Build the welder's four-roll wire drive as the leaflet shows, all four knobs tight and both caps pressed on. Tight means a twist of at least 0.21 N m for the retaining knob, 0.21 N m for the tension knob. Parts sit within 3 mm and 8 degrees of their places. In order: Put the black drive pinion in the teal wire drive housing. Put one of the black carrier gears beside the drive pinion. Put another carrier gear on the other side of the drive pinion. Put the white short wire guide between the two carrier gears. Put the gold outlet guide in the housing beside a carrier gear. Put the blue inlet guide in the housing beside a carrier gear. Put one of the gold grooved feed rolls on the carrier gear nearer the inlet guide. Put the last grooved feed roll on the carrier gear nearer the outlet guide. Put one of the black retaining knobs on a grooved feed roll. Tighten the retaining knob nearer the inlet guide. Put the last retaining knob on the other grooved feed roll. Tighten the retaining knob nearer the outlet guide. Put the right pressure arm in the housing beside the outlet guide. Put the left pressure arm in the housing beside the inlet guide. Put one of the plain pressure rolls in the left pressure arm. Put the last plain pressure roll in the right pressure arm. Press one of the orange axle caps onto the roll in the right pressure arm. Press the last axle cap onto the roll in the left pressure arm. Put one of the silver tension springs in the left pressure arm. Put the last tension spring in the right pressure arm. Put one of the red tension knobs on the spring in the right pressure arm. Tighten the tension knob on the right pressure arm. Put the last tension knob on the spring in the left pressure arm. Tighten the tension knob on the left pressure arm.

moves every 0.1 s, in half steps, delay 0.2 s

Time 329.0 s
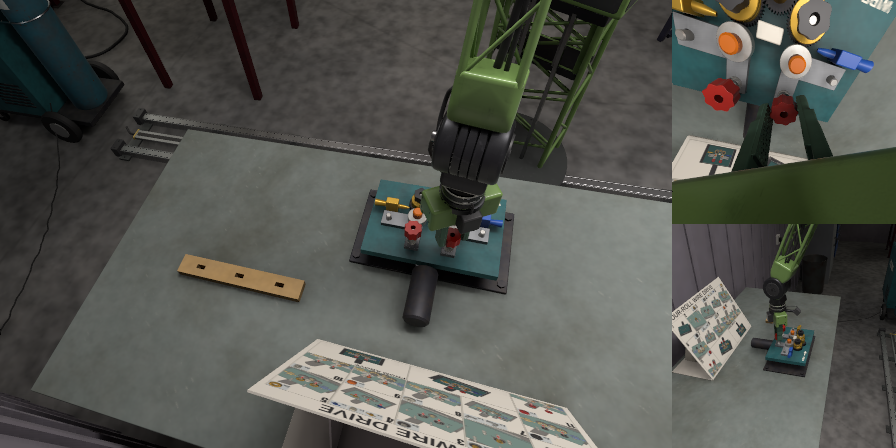C558 R535679350500600500598500522031e558514402

R500500500500504500510
R500498500500504500507
hold
R500500500
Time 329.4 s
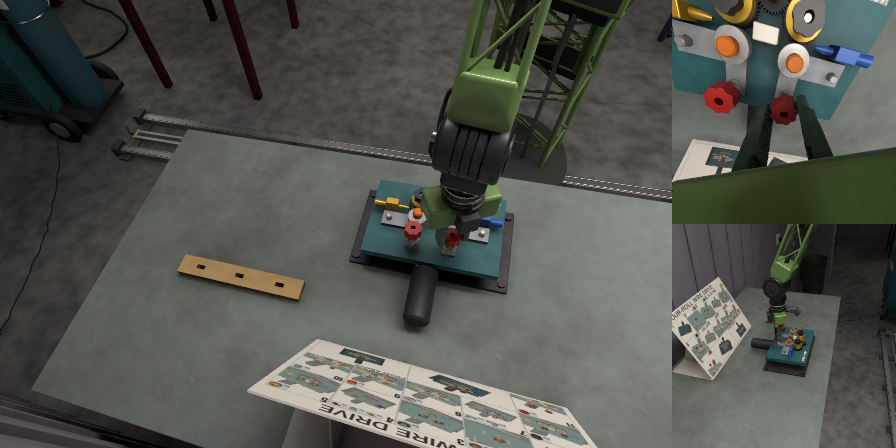C558 R535678350500600500598500521038e558514402

hold
hold
R500480500500500500522
R500454502
R499420508
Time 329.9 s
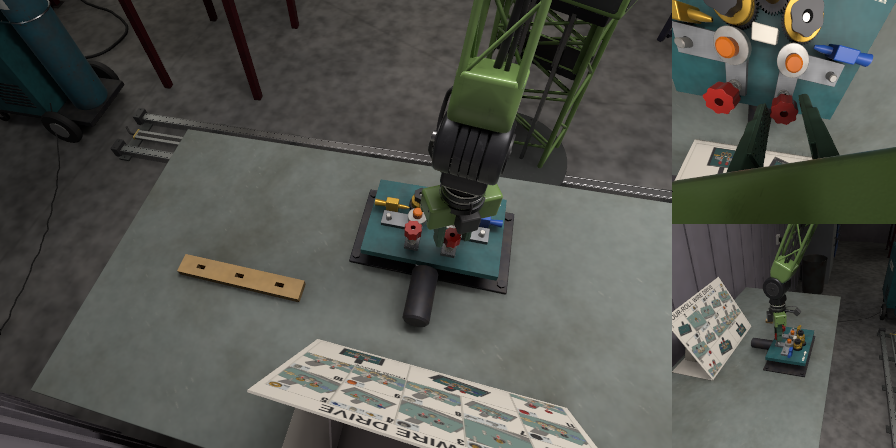C558 R535678350500600500598500520038e558513403

R496400518
R486410542
R478434568
R476466573
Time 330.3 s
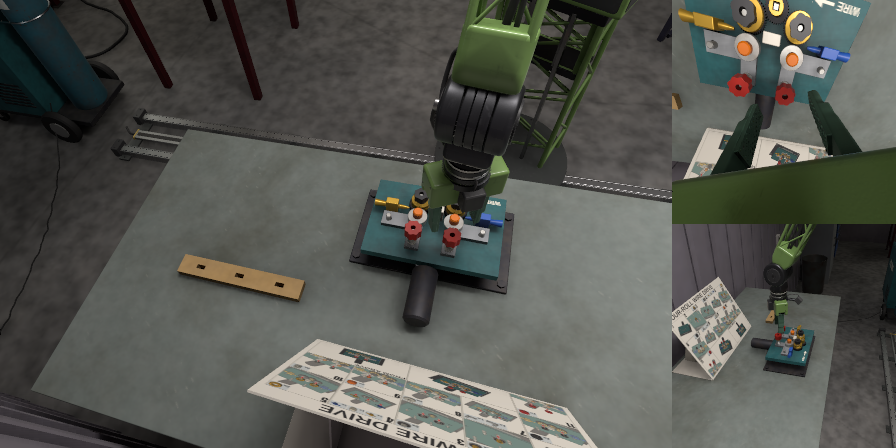C558 R534660353500600500598500520060e561499414

R481490566
R487502547
R490502531
hold
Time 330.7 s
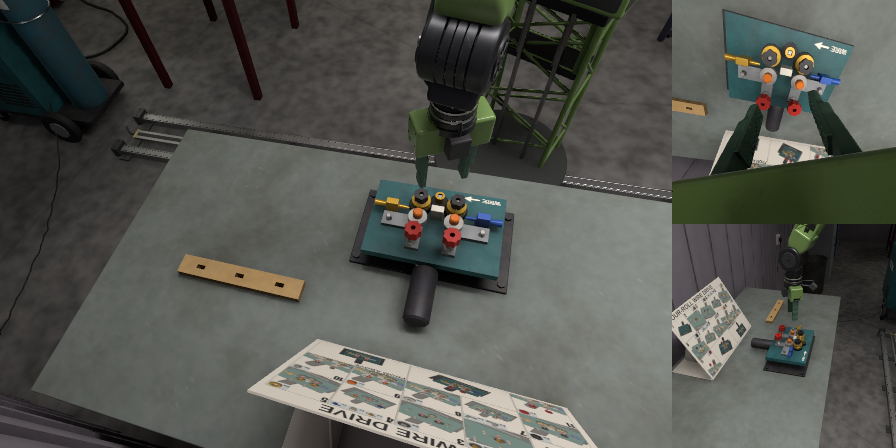C558 R529654368500600500598500520060e558492423

R499500504
hold
hold
hold
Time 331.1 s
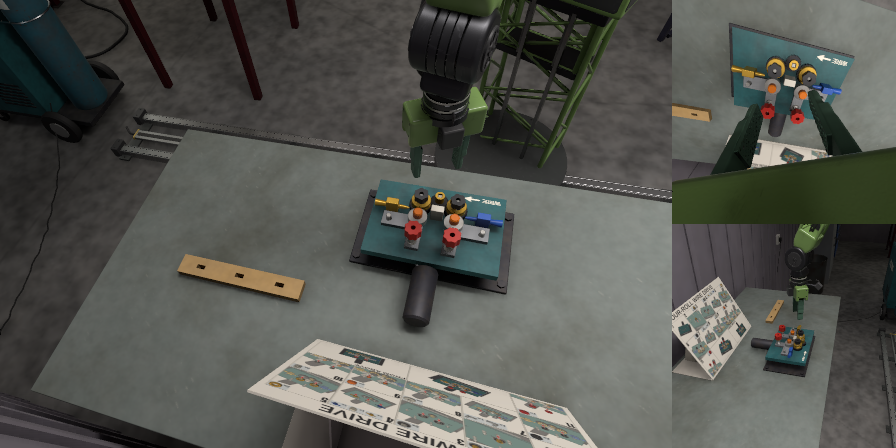C558 R529654371500600500598500520060e557491424

hold
hold
hold
hold
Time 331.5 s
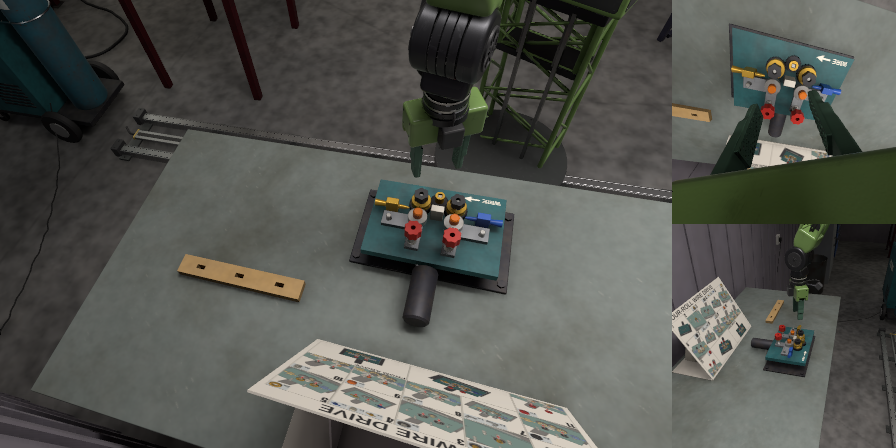C558 R529654371500600500598500520060e557491424

hold
hold
hold
hold
